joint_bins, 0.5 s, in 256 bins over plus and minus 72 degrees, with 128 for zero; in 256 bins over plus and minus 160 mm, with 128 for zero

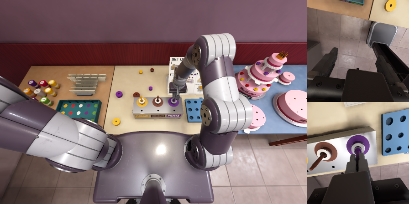R joints -8 26 31 100 -1 24 8, 415 -140 191, -1 -1 -100, 1 -100 1, 9. L joints 71 -11 30 126 0 35 -71, 140 415 317, 0 0 -100, 1 -100 0, 94. Torso joints 845. Base. Head 0 62. Camera 6 1 881, 47 0 -88, 0 -100 0

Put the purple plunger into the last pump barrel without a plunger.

128 134 130 125 128 123 128 16 128 128 128 128 128 128 128 255 128 128 128 128 128 128
